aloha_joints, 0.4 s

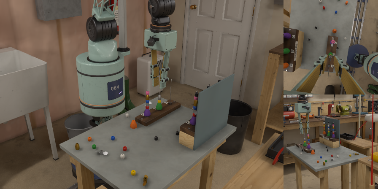R joints 12 22 131 0 28 78, 560 -108 168, 0 0 -100, -100 0 0, 29. Torso joints 147. Camera 1332 -1043 682, -62 66 -43, 73 69 1
[0.202, 0.378, 2.280, 0.003, 0.480, 1.363, 0.17, 0.147]

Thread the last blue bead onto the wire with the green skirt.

[0.345, 0.377, 2.211, 0.002, 0.556, 1.222, 0.17, 0.147]
